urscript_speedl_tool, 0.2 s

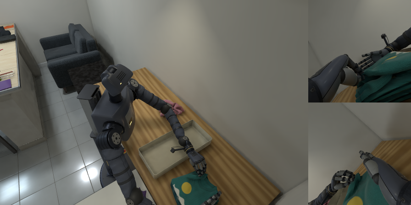R 259 994 328, -2 -4 100, 100 -7 1, 28, tips 56 104 75, 27 144 97, 5 150 107, -18 145 97, -40 123 85. L 271 1003 420, 31 62 -72, -24 79 57, 0, tips 15 -36 125, 21 -50 126, 6 -51 127, -13 -47 122, -27 -49 109. Base. Camera 1896, 0 69 72, 100 0 0

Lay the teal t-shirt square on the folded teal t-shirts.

speedl(in_tool([0.000, 0.000, 0.000, 0.00, 0.00, 0.00]), a=5) # right
rq_move(180) # right
set_thumb([0.000, 0.000, 0.000]) # right
set_index([0.000, 0.000, 0.000]) # right
set_middle([0.000, 0.000, 0.000]) # right
set_ring([0.000, 0.000, 0.000]) # right
set_little([0.000, 0.000, 0.000]) # right
speedl(in_tool([0.003, 0.012, -0.013, -0.06, 0.01, -0.02]), a=5) # left
rq_move(255) # left
set_thumb([0.000, 0.000, 0.000]) # left
set_index([0.000, 0.000, 0.000]) # left
set_middle([0.000, 0.000, 0.000]) # left
set_ring([0.000, 0.000, 0.000]) # left
set_little([0.000, 0.000, 0.000]) # left
set_base([0.000, 0.000, 0.00])
